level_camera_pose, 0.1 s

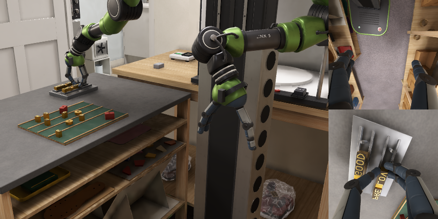R -400 487 1610, 4 100 2, 97 -4 -22, 10, tips 0 -14 145, 12 10 146, -12 15 147. L 162 394 846, 0 100 0, 73 0 -68, 126, tips 0 75 145, 12 -74 147, -12 -74 147. Base. Camera 533, 0 36 93, 100 0 0
R400622652504600502597496478010t500500500i500500500m500500500 L540599461500600500573500432126t500500500i500500500m500500500 B500500500

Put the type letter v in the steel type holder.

R400622652504600502597496478007i500499500m500498499
